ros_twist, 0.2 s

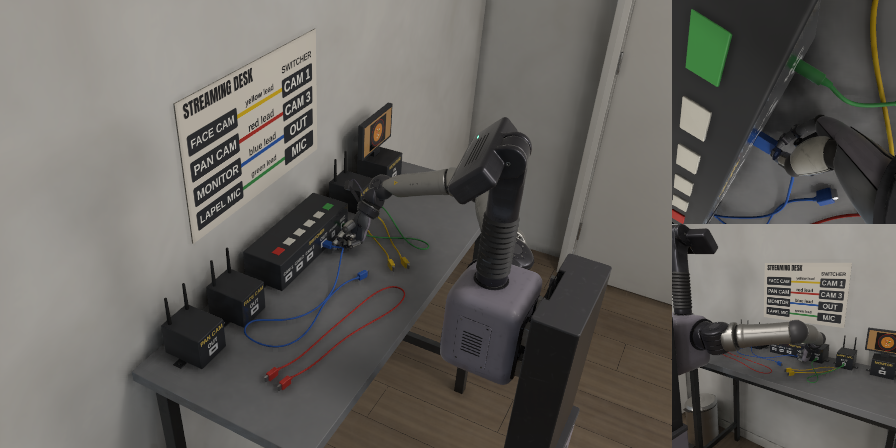R 563 -253 37, 34 92 -21, -7 -20 -98, 0, tips 17 41 101, 17 56 106, 4 34 54, -8 32 49. Base. Camera -260 1089 1164, 43 -71 -56, -85 -52 0

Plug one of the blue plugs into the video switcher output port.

twist: {linear: {x: -0.022, y: 0.000, z: -0.001}, angular: {x: 0.00, y: 0.00, z: 0.00}}
gripper: {position: 0.000}
thumb: {thumb_x: 0.000, thumb_y: 0.000, thumb_z: 0.000}
index: {index_x: 0.000, index_y: 0.000, index_z: 0.000}
middle: {middle_x: 0.000, middle_y: 0.000, middle_z: 0.000}
ring: {ring_x: 0.000, ring_y: 0.000, ring_z: 0.000}
cmd_vel: {linear: {x: 0.000, y: 0.000}, angular: {z: 0.00}}
